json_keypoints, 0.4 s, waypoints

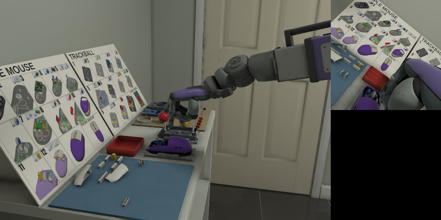R 715 22 88, 29 16 -94, 91 27 33, 0, tips 23 46 81, 17 54 120, 6 37 90, -9 33 83, -20 33 74. Base. Camera 338 726 371, 48 -83 -29, -87 -50 1
{"arm": {"points": [680.1, 2.8, 201.6, 705.8, 19.7, 85.2, 723.9, 25.1, 91.7], "thumb": [23.1, 46.5, 80.8], "index": [17.0, 53.8, 120.5], "middle": [5.9, 37.5, 89.9], "ring": [-9.3, 33.3, 83.4], "little": [-20.5, 32.9, 74.3]}, "base": [0.0, 0.0, 0.000]}

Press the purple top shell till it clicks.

{"arm": {"points": [680.6, 4.1, 185.6, 706.6, 20.2, 69.1, 724.7, 25.9, 75.7], "thumb": [21.1, 44.5, 79.8], "index": [18.0, 49.8, 119.5], "middle": [5.8, 36.1, 86.6], "ring": [-8.5, 31.1, 78.0], "little": [-19.5, 32.0, 70.9]}, "base": [-0.2, 0.1, 0.000]}
